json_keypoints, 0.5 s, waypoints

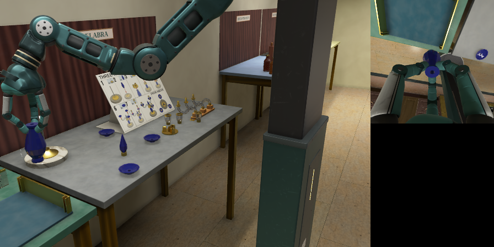R 429 437 300, 0 0 -100, -24 -97 0, 18, tips 0 -18 151, 15 9 152, -15 9 152. Base. Camera -335 848 587, 54 -77 -35, -82 -57 -2
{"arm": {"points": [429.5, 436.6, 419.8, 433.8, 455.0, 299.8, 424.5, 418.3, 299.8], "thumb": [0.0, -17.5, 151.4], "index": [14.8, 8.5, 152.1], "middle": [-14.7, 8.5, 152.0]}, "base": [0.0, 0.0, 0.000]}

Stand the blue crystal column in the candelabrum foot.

{"arm": {"points": [427.3, 438.2, 421.1, 429.9, 449.4, 301.1, 424.3, 427.1, 301.1], "thumb": [0.0, -0.9, 142.6], "index": [-9.2, -3.5, 137.1], "middle": [9.3, -2.5, 137.0]}, "base": [-8.1, 0.3, -0.108]}
